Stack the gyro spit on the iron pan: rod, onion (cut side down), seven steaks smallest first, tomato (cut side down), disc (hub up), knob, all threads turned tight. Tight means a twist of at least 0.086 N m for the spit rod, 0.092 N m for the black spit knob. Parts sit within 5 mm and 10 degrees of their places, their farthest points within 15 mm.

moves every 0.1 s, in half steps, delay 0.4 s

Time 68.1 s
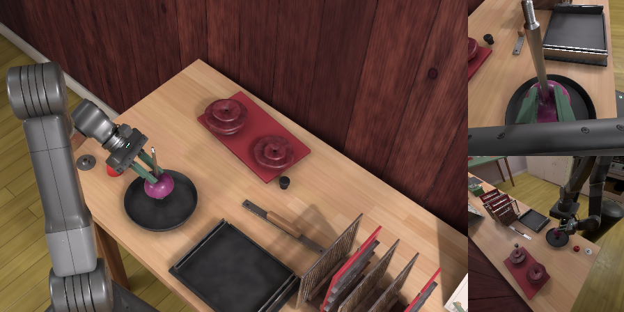C552 R452827484571562466456501410022e408713454

hold
hold
R507522497
hold
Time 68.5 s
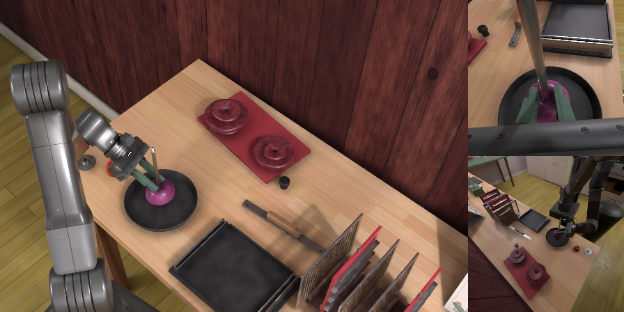C552 R452834484571562466456501410022e407717460

R507516497
R507508497
R507502495
R507498497
hold
R502498498
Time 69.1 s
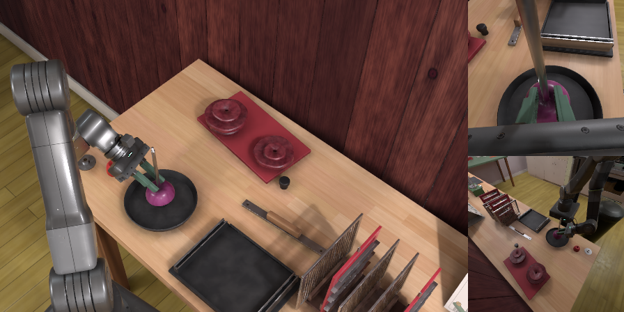C552 R452834484570563466456501410022e407718461

R500498498
hold
hold
R491490502
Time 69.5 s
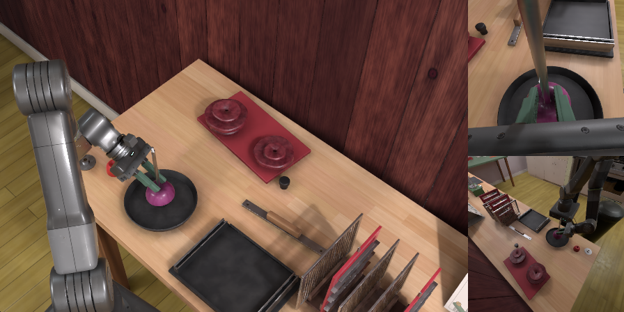C552 R453834484569564466456500410022e408717460

R478478510500500500540
R469468532500502500540
R471462557500502500540
R491474580500502500540
R519494594500504500540
